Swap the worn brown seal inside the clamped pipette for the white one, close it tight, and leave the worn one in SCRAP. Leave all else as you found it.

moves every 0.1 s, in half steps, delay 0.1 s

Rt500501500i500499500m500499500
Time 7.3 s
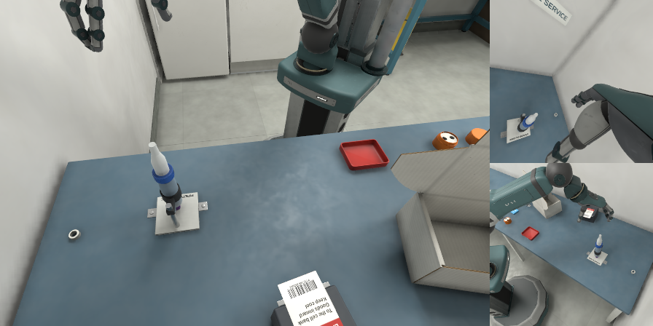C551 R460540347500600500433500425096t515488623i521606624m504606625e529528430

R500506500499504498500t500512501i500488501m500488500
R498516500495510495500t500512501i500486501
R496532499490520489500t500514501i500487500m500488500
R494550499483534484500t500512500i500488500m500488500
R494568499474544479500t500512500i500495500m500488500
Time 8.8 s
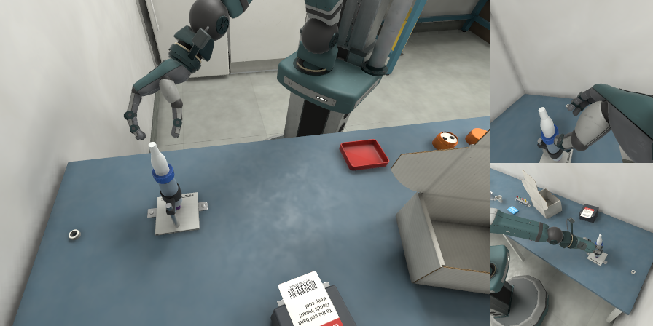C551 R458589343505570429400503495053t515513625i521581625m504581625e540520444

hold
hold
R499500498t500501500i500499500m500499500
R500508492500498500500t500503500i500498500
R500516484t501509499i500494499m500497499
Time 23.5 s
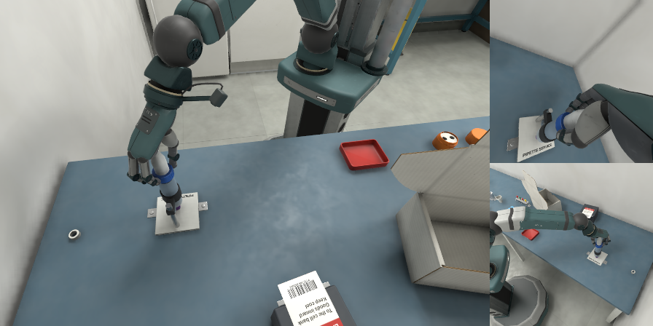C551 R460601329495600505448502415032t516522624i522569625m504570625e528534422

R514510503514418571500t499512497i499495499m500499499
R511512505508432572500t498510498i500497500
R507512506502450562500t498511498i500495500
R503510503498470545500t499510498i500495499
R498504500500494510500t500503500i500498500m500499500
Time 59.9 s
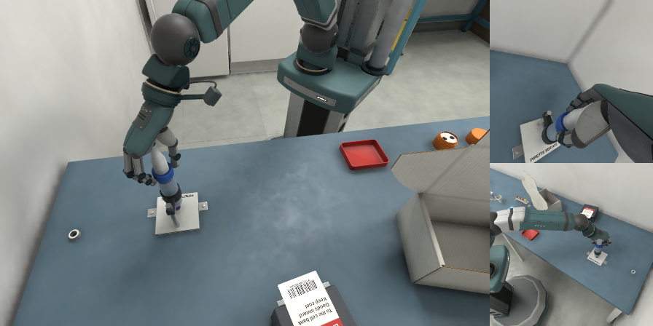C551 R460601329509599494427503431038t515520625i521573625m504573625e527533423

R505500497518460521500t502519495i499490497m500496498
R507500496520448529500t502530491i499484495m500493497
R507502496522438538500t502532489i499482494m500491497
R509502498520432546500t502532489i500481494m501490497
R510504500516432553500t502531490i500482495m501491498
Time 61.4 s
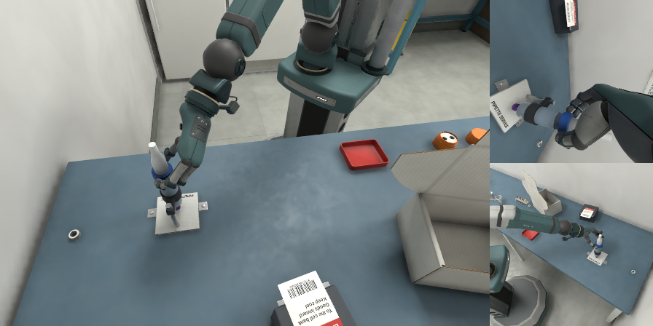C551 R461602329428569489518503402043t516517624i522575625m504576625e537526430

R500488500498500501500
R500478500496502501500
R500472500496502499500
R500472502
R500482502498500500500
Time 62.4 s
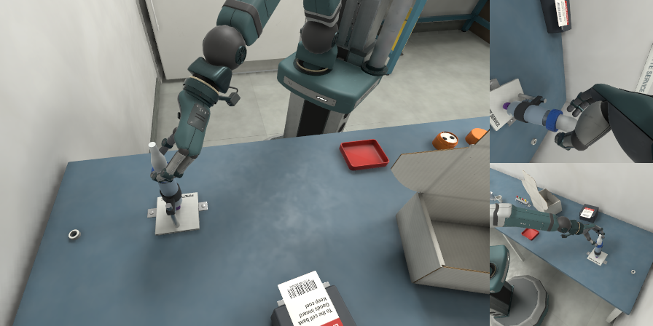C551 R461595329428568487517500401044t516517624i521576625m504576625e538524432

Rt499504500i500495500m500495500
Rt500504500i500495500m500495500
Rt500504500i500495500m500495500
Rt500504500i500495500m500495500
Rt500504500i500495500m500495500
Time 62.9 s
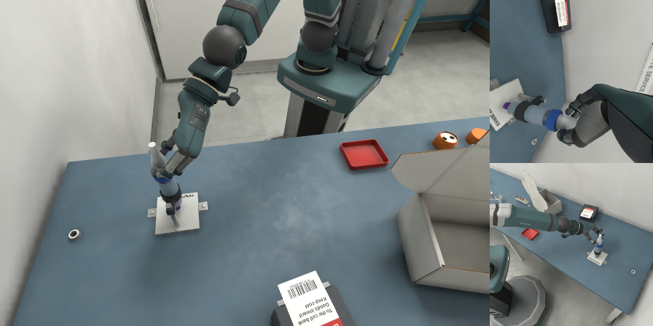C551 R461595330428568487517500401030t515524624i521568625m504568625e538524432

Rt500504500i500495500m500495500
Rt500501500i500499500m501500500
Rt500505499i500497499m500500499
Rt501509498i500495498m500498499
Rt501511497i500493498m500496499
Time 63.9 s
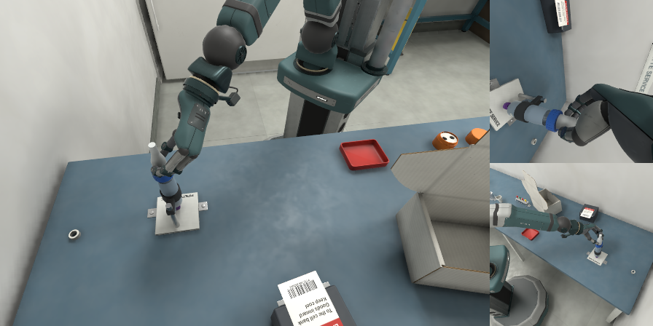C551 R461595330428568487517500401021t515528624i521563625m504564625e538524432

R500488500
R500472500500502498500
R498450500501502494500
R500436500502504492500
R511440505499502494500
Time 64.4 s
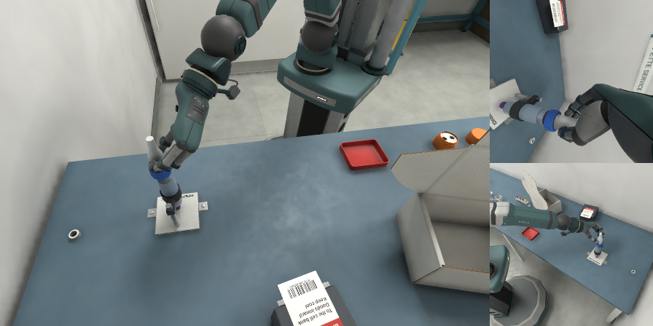C551 R461590330429570488516500401021t516528624i521563625m504564626e539524433

R526456510499500496500
R550488516500496498500
R569522522500492498500
R572554525500492500500
R566578524500492500500
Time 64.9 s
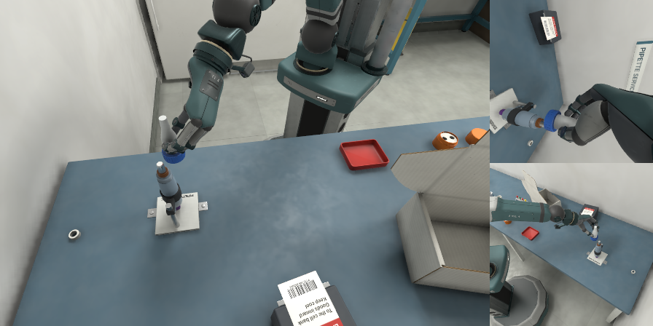C551 R471583333432572487518500402021t516528624i521563625m504564626e545520440

R557594520500492498500
R552598516500494498500
R548600515500494500500
R544602514502494500500
R535594510502494499500
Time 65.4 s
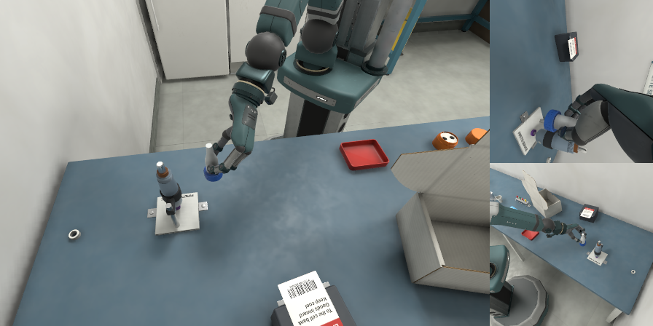C551 R486607338433572483524499403021t516528624i521563625m504564626e547519440

R525582506
R516560504500498500500t500510498m500495498
R506538501
R502518500
hold
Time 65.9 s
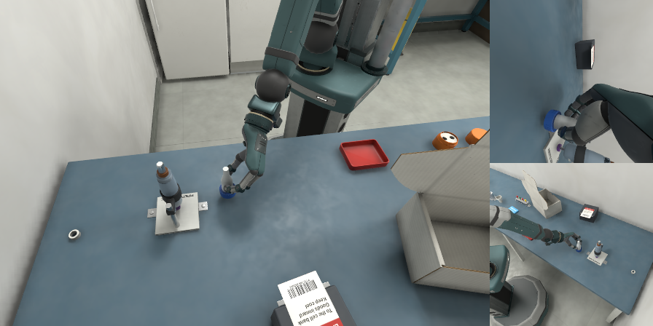C551 R492626340433572481527500404021t516528624i521563625m504564625e544523432

hold
hold
R500506500
R500512500
R500520500501498502500
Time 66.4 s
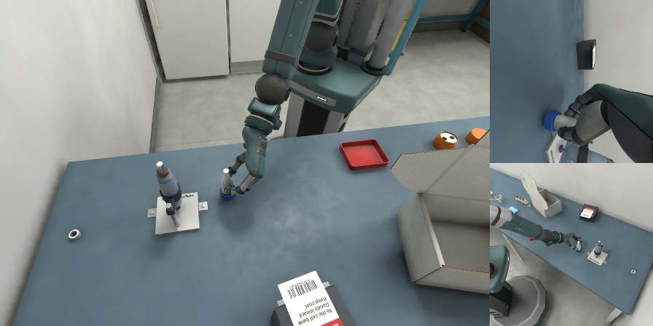C551 R492628340434572481527500404020t516528625i521563625m504564625e544523431

R500522500
R500518500
R500514500t499508498i500496499m500497499
Rt500503500i500499500m500499500
R500502500t500499500i500501500m500501500
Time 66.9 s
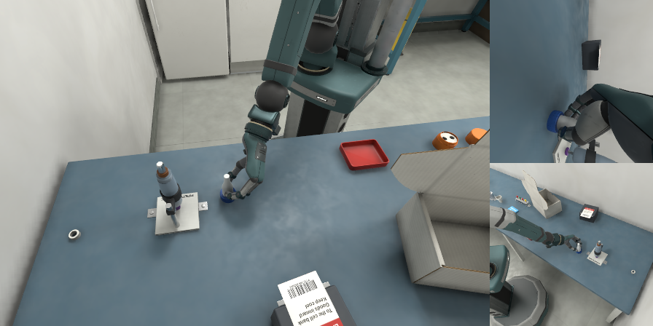C551 R492632340433572481528501404021t515528625i521563625m504564626e542525428

Rt500497500i500503500m500503500
Rt500495500i500505500m500505500
Rt500492500i500509500m500509500
Rt500495500m500507500
Rt500498500
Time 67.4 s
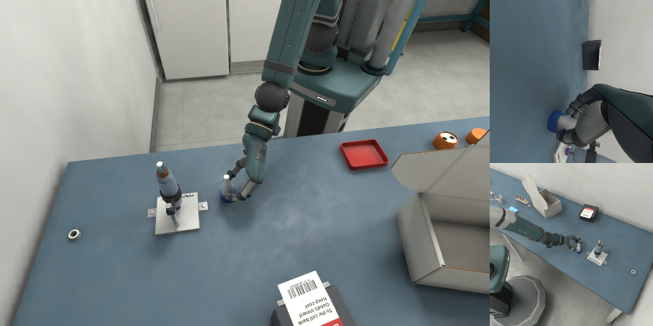C551 R492632340433572481528501404035t515521625i521571625m504572626e542525428

hold
Rm501500500
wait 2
R507492504t500490500i500510500m500510500
R517482506500498500500
R531468509498496500500
R538460511498494500500
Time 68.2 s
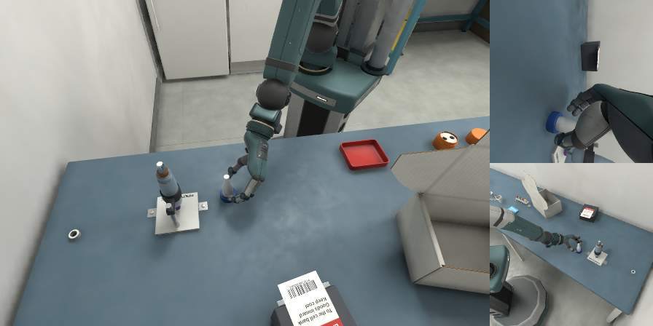C551 R493631340433572481529501404049t515515625i521579626m504579626e543524430

R533464510
R523476507500496500500
R512490503
hold
hold
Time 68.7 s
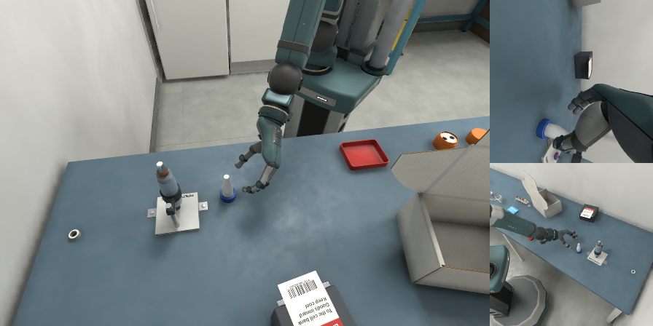C551 R501623342434571477533500405058t515510625i521583625m504584626e548520437

hold
Ri500501500m500499499
Rt500495500i499507501m500488496
Rt500487500i497514500m500470480
Rt500481499i495516499m501465462
Rt500483498i495515498m502475460
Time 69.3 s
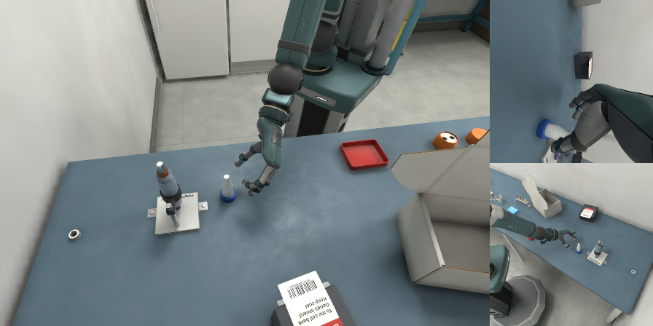C551 R501623342434571477533500405061t515501625i519594626m504560612e548520437

hold
hold
Rm500499494
Rm500500495
hold
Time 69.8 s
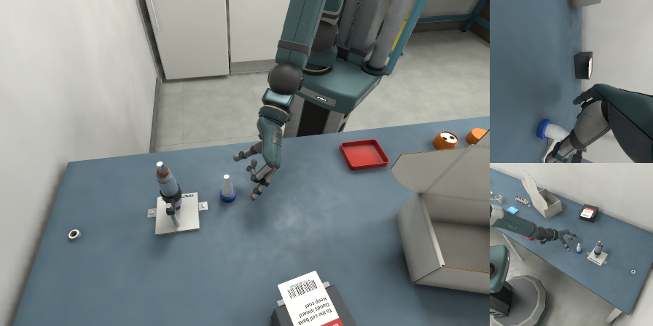C551 R501623342434572477533500405071t515488623i515605624m506543577e548520437

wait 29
R500498500t500501501i500498501
R498488500t500512502i500482502
R496476499i500483501
R490454498500502500500t500513501i500488500
R481434493500504500500i500490500
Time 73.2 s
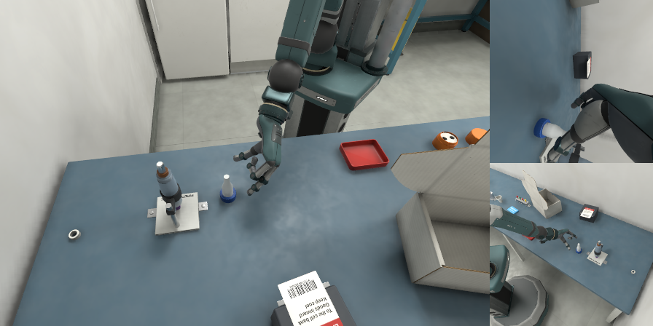C551 R501622342434571477533500405061t515493624i515594626m506543574e549519438

R462424487498506500500i500487500
R445424479498510500500t500503498i500488500
R426434472500512500500t500507499i500490500
R417446470500512500500t500510500i500495500
R413458469498512501500t500511500i500496500
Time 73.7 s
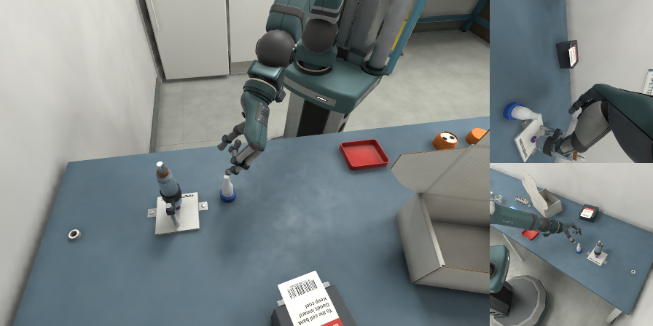C551 R489602338433572481526499403037t515507624i515574626m506543574e549518443

R412466471498512501500t500511500
R424484476498510501500t500502500
R436502483500508502500t501506499i501491498m500500499
R449516488500506502500t500504500i500499500m500501500
R459526492500504502500t500502500m500500501
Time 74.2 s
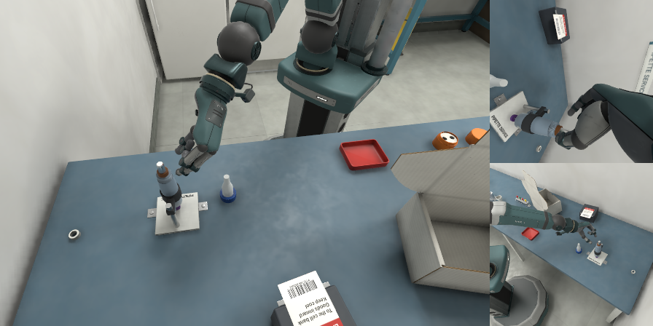C551 R468596331431572487517498401023t515518624i516569625m506543574e541522434

R468526495500504502500t500510498i500493498m500500499
R478520497t500502500i500502500m501500500
R490510500m500500501
Rm500500501
hold
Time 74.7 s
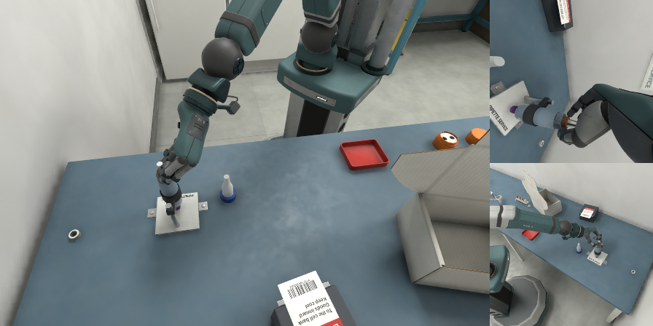C551 R461601330430571489514498401017t515524624i516569625m507543574e536526430

Rt500505500i500496500
hold
Rt500505500i500496500
Rt500504500i500496500
Rt500504500i500496500
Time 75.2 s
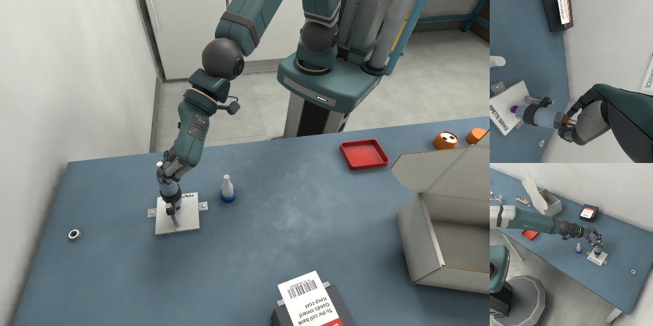C551 R461601330430571489514498401011t515528624i516566625m506543574e536526430

Rt500499500i500495500
Ri500498500
Rt501510497i501491497m500500498
Rt502522493i503481492m500500497
Rt503530488i505473487m500500497
Rt502522492i503480492m500500497
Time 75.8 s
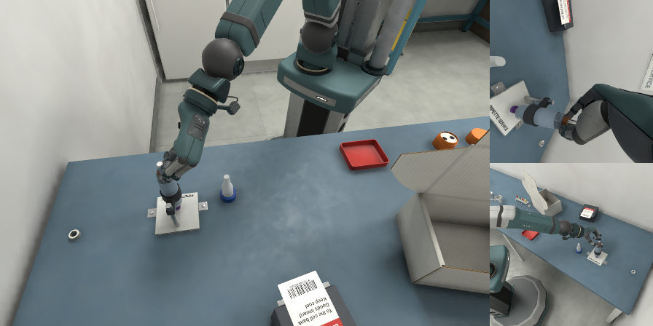C551 R461601330430571489514498401007t516531624i516562625m506543573e536526430

Rt501513496i502488496m500500497
Rm500500497
Rt501515495i502486495m500500497
Rt501514496i502488496m500500497
Rm500500497
Rm500500497
Rm500500497
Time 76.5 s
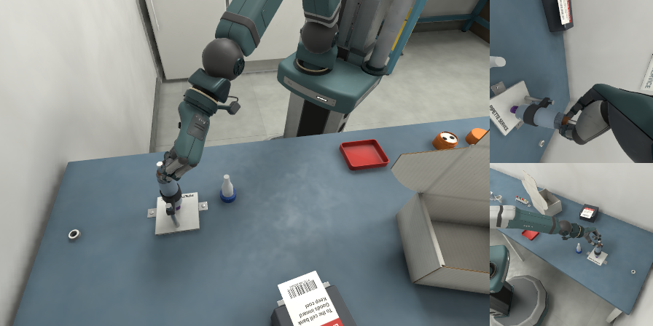C551 R461601330430571489514498401007t515531624i516562625m507544566e536526430

Rm500501498
Rm500501498
Rt501515495i502486495
Rt502519494i503483494
Rt502522492i503480492
Rt502520493i503481493
Rt501515495i502486495
Rt501520493i503481493
R498498500t501518494i502483494
R498496500t501515495i502486495
R498492500t501518494i503483494
R498490500t501521492i503480492
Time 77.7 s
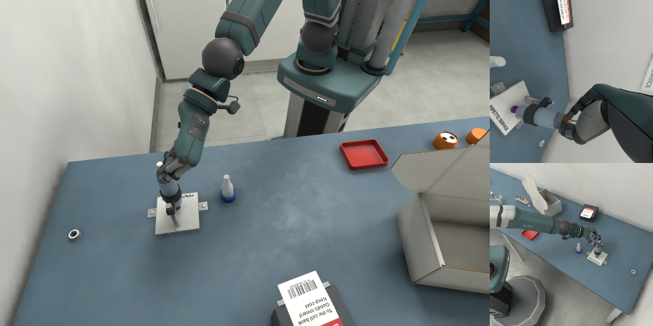C551 R461601330430571489514499401007t516531624i515562625m507545562e536526430

R498488500t501525490i504477490
R500486500t501528489i505474489
R500482500t501530487i505471487
R498480500
R498478500
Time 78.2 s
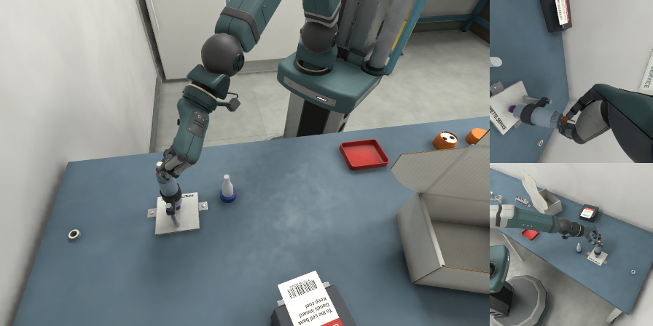C551 R461599330430571489514499401006t517532624i516561625m507545562e537525431

R500476500
R500476500
R498478500
R500482500
hold
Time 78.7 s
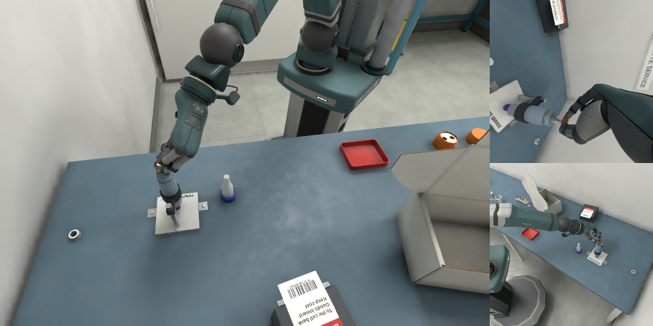C551 R461595330430571489514499401005t515532624i518561625m507545562e538525432

hold
Rt506529487i503471486
Rt508526489i502475488
Rt509519493i501482492
R500500500t507515496i501486495
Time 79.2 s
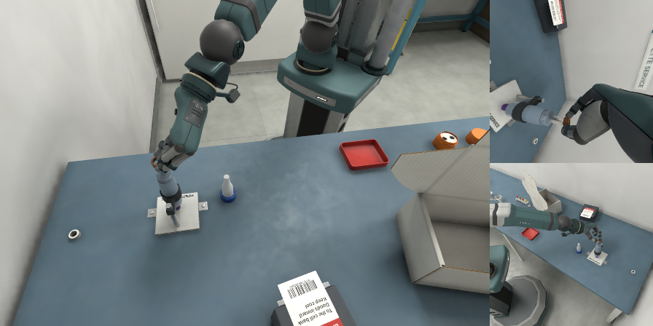C551 R461594330430571489514498401005t512533623i517561625m507545562e538524432

R500498500t505511497i501489497
R500496500t502509497i501492497
R500494500t500508498i501493498
R500492500t499506498i500494498
R500480500t499505499i500494499
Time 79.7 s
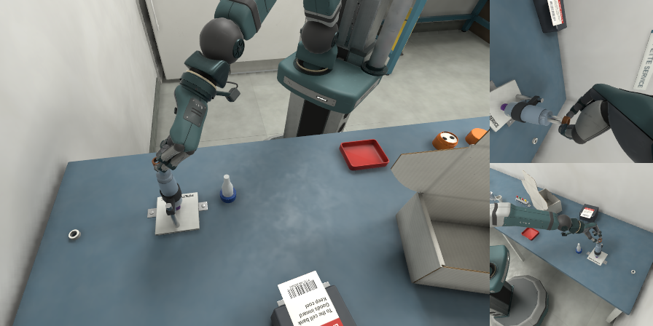C551 R461593330430571489514498401007t517532624i516563625m507545562e538524432

R500468500t500505499i501495499
R500468502t500504499i501495499m500500501
R500478502
R498490500t500502499i500497499m500500502
Rm500500503
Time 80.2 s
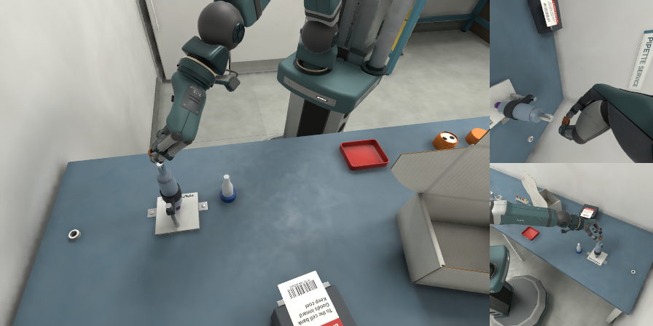C551 R461586330430571489514498401008t516531624i516563625m507545563e539523434

R500500500m500499504
hold
hold
B492500505
B479500513
B464499521
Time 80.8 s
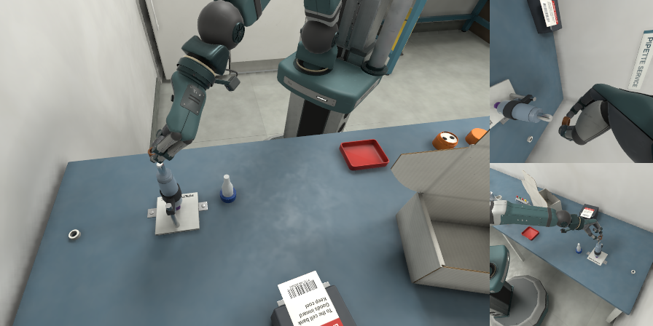C551 R461586330430571489514498401008t516530624i515563625m507543567e540523434

B452499528
R502498500 B444498533
B441498536
B441498535
B446498531
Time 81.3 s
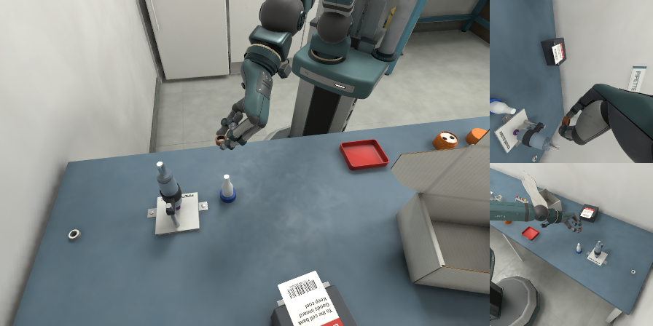C551 R495586339432571481525498403008t516530624i515563625m507543567e561523451

B455499526
Rt499503499m500500501 B466499519
R496502499 B481500511
hold
R497504495500500498500
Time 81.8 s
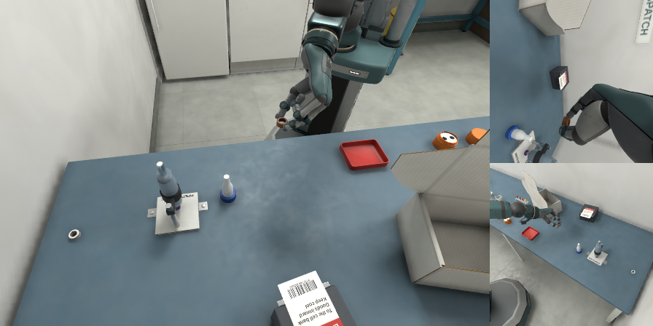C551 R520586349434571475533498406008t515530624i515563625m507543568e576523467

hold
hold
hold
R500500500500500500500
hold
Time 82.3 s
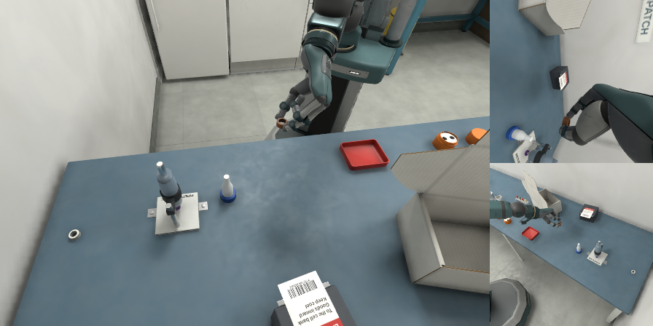C551 R520586349434571476533498406008t515530624i515563625m507543568e576523467

hold
hold
R507506504
R521514507500498500500
R540524514500494500500
R555536519500492500500
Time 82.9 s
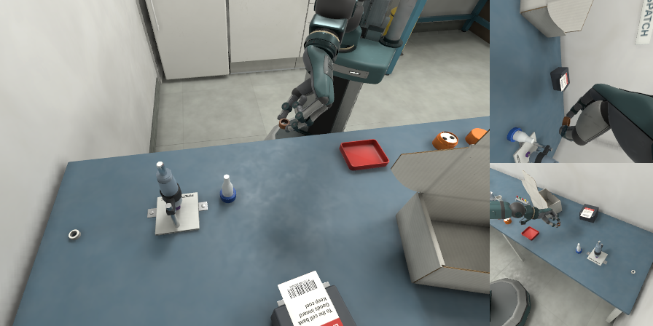C551 R522587350434571475534498406008t515530624i515563625m507543568e577523468

R570546525500490500500
R581554530500488500500
R585556530498488500500
R585558530498486500500
R586558528500486498500
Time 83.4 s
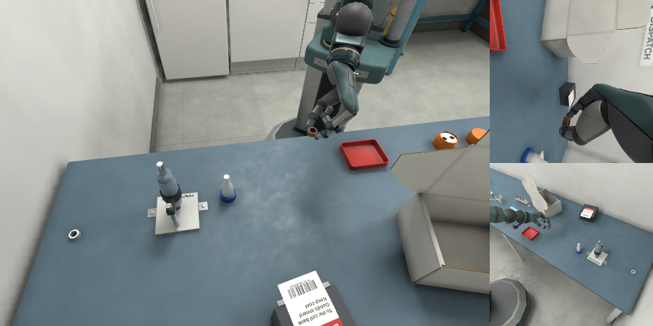C551 R541600357437571468543497410008t515530624i515563625m507543568e582520473

R588556529500486498500
R588556529500484500500
R585556530500484500500
R587558531500484498500
R586556528500484498500
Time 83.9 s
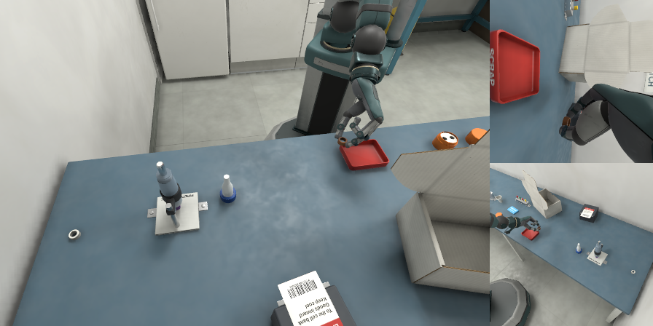C551 R564615364442570459555497416008t515530624i515563625m507543568e587519474

R578550527500484498500
R567544522500486500500
R548530515500490500500
R531520509500494498500
R517508506
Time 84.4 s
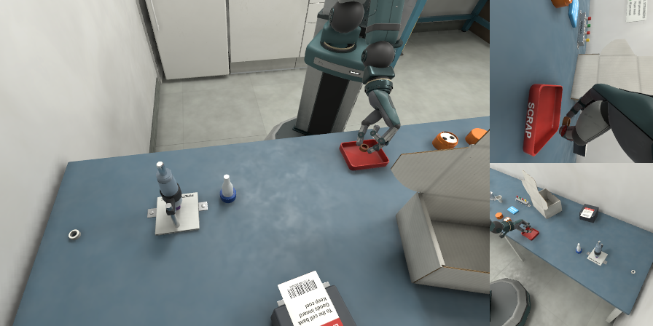C551 R582628370448570452565497424008t515530624i515563625m507543568e591520471

R508502502
hold
hold
R500510500
R498522500
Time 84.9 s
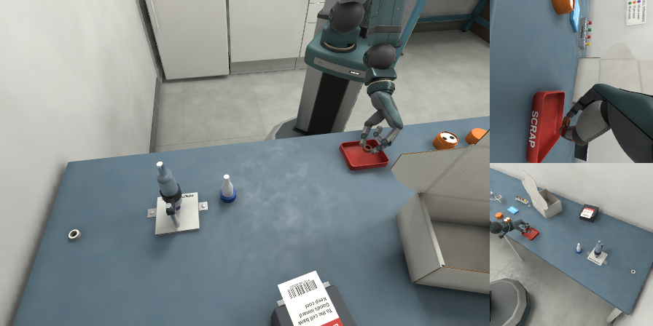C551 R584629371449571452566496425008t515530624i515563625m507543568e591520470

R498532500
R500534500t500502500
R500526500t500501500i500499500
R500518500t500499500i500501500
Rt500497500i500503500
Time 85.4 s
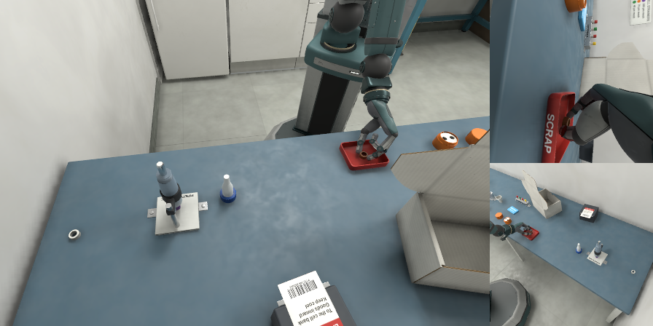C551 R584636371449571452566496425008t515530624i515563625m507543568e591523464

R500502500t500495500i500505500
hold
hold
R500490500
R500478500
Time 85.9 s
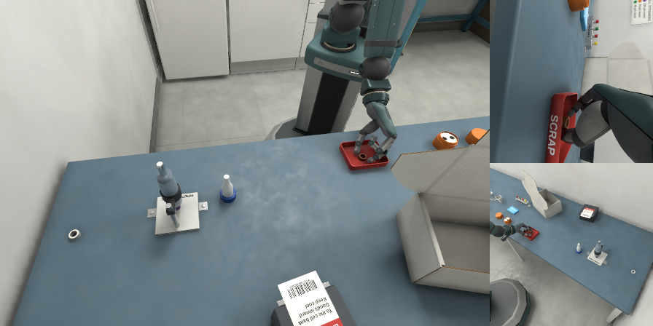C551 R584637371449571452566496425016t514525624i515569625m507543568e591524463

R500460500i500501500m500500502
R500448500t500499500m500499503
R500454500i500501500m500499503
R500470500m500500502
R500486500t501499501m500500502
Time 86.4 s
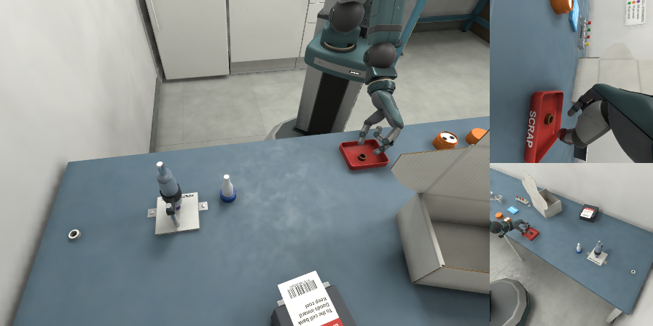C551 R584627371449571452566496425017t515525624i515570625m507543571e591520472

Rm500500502
hold
R498500500m499501502
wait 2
B503500497
B513500490
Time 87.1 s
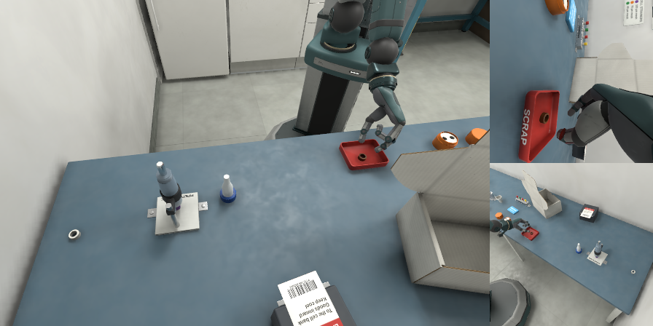C551 R584625371449571452566496425018t515523625i515570625m506543574e591519473

B527499479
B540499467
R497502497 B550498459
B558497453
B562497451
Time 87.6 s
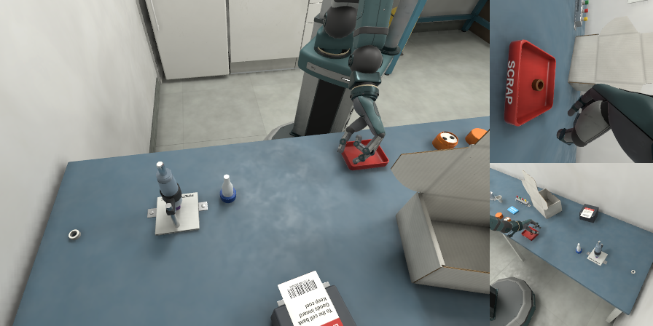C551 R563625360445571456559496419018t515524625i515570625m506543574e579519461

B562497453
R500500502 B558497455
B550498460
B540498470
B528499479
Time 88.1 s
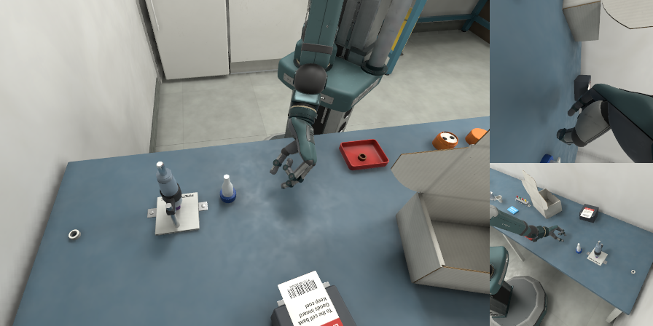C551 R518626342438571467544496410018t515524625i515570625m506543574e552519439

R502498500 B514499490
R504498501
hold
hold
hold
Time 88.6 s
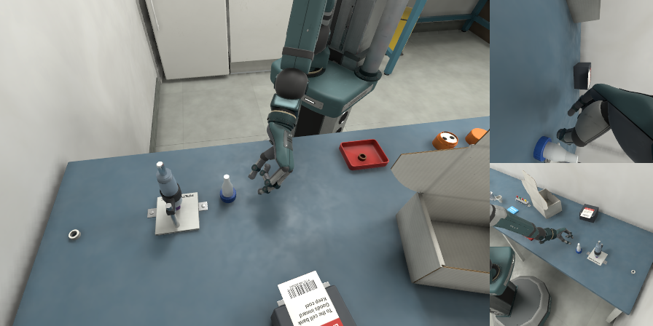C551 R508625339437571469540496409018t515524625i515570625m506543574e545519435

hold
R498492508500502500500t500499500i500501500
R493482519500504498500
R487466536501508496500
R478452550503512495500
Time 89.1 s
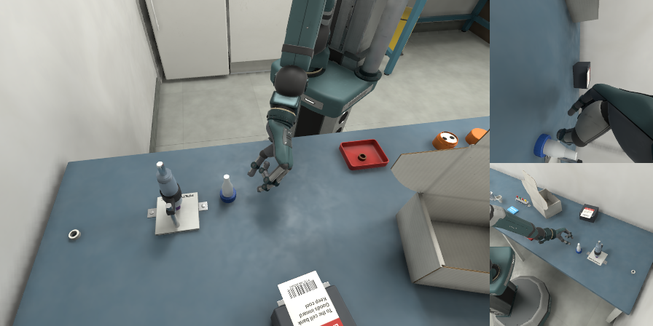C551 R508624341437571470539496408019t515523625i515571625m506543574e545518438

R461440559504518491500
R445436561506528485500
R424442550506538475500
R407450536506546466500
R395466518505552462500
